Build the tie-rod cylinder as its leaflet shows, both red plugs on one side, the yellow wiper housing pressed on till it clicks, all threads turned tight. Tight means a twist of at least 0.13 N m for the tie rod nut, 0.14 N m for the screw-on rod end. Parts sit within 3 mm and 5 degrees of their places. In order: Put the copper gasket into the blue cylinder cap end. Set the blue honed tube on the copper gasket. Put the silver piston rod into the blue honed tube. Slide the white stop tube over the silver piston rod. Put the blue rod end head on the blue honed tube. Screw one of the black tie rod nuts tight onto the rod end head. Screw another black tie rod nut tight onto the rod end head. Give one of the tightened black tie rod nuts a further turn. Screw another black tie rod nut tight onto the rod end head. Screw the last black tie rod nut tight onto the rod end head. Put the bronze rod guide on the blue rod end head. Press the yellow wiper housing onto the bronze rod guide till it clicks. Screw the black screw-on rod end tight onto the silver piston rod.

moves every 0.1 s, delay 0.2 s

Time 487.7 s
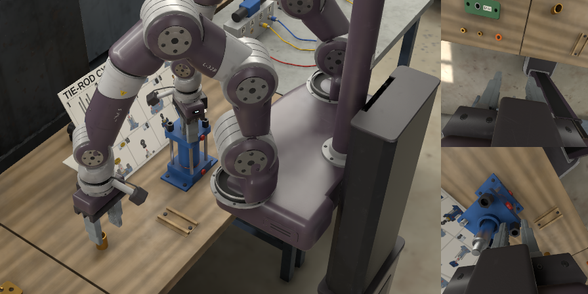C543 R482793576500600500550500414025e507671571 L446762469500600500558500582046e483646476

R501499500499442500500
R501500501499442501500
R501500501499442501500
R502499500500442500500
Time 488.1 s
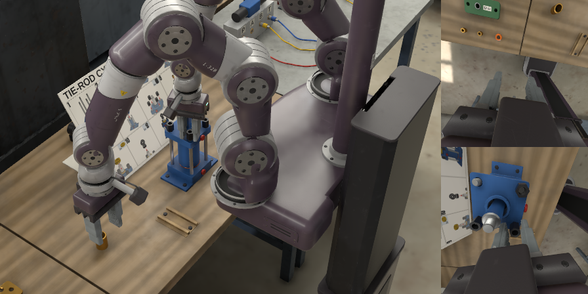C543 R482793576500600500598500483025e507671571 L446762469500600500558500582046e483646476

R502499500500442500500
R502499500500442500500
R502499500500442500500
R501500500499442500500
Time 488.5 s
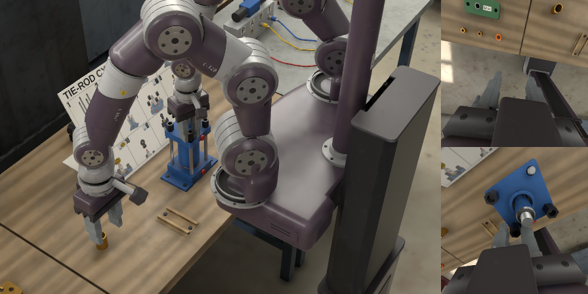C543 R482793576500600500577500564025e507671571 L446762469500600500558500582046e483646476

R501500500499443500500
R501499500500442501500
R502499500500442500500
R502499500500442500500
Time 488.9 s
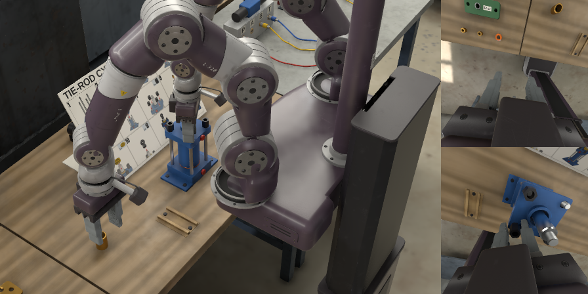C543 R482793576500600500511500599025e507671571 L446762469500600500558500582046e483646476

R501499500500441500500
R501499501500442500500
R501499501499442500500
R501499500499442501500
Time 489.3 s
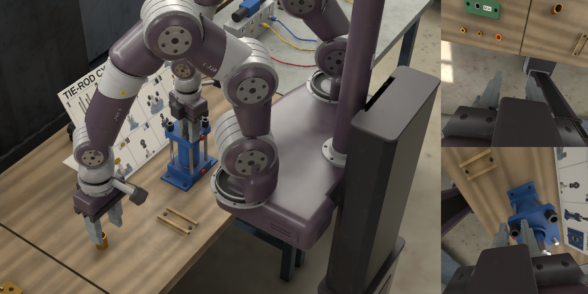C543 R482793576500600500423500564025e507671571 L446762469500600500558500582046e483646476

R502500500500442501500e497499500 Le501500500
R502500500500441501500
R502499500500441500500
R501499500500446500475
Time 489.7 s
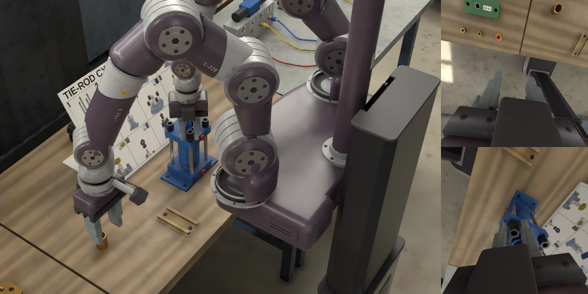C543 R482793576500600500401500483025e507671571 L446762469500600500558500582046e483646476

R501499500500466500500
hold
hold
R500499500500504501500
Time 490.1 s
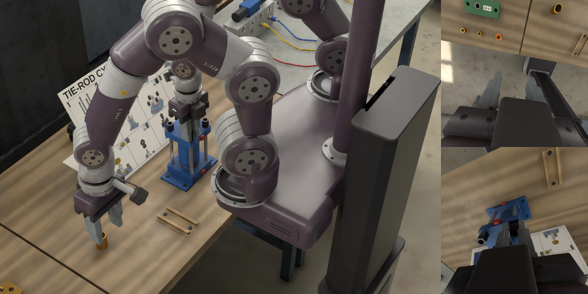C543 R482793576500600500431500428016e506671571 L446762469500600500558500582046e483646476

R500499500500524501500
R500499500500546500500
R500499501500557500500
R500499501501559500500
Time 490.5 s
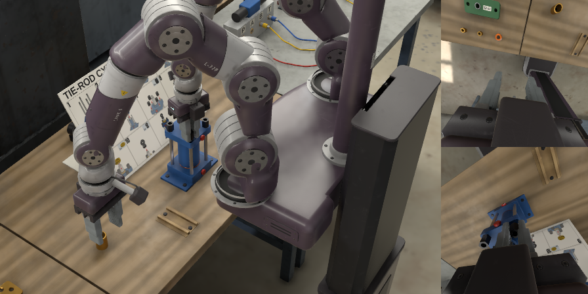C543 R482793576500600500416500447016e506671571 L446762469500600500558500582046e483646476

R501499501501559500500
R501499501501559500500
R501499501501559500500
R501499501501558500500
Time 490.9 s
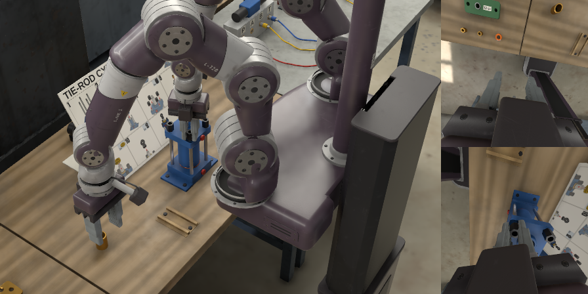C543 R482793576500600499405500530016e506671571 L446762469500600500558500582046e483646476

R501499501501558499500
R501499500501558499500
R501499500501558499500
R502499500500558499500
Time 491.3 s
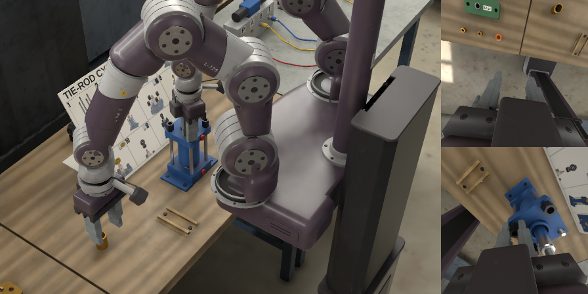C543 R482793576499600500462500593016e507671571 L446762469500600500558500582046e483646476

R502499500500558499500
R502499500500558499500
R502499500500559499500
R501499500500559499500
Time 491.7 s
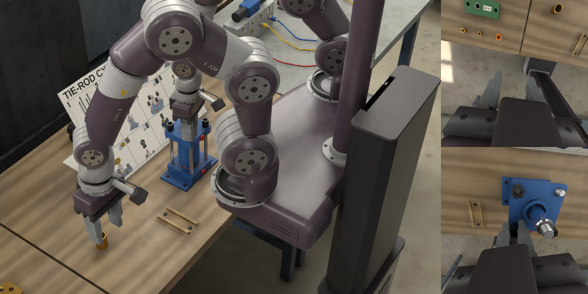C543 R482793576499600500546500589016e507671571 L446762469500600500558500582046e483646476

R501499499500559499500
R501499499500559499500
R501499499500558499500
R501499499500558499500
